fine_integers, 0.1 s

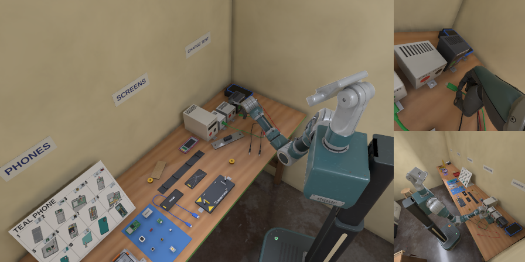R 453 -521 48, 11 0 -99, 5 -100 1, 0, tips 17 37 106, 19 52 107, 7 44 68, -10 41 60, -21 40 54. Base. Camera 211 694 1226, 29 -63 -72, -93 -35 -7
45349,-52140,4834,31315,733,1754,0,1734,3664,10564,1919,5153,10728,683,4391,6767,-955,4112,5985,-2110,4043,5419,0,0,0

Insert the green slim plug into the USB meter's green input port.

41800,-52778,5560,31088,-2920,1527,0,1843,4215,10366,2023,4606,10478,683,4391,6470,-1008,4110,5812,-2114,4093,5217,15,-2,0
